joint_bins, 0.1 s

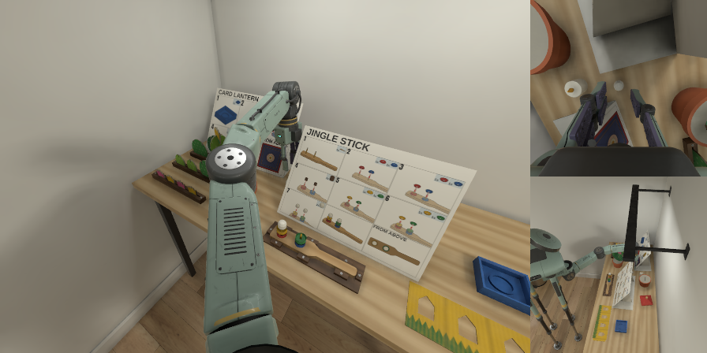R joints -17 100 88 43 -105 -102 110, 879 -90 102, -12 -12 -99, -66 75 -1, 39. Torso joints 605. Base. Camera 242 0 546, 78 0 -62, 0 -100 0

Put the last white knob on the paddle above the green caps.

129 127 128 126 128 128 126 83 128 128 128 128
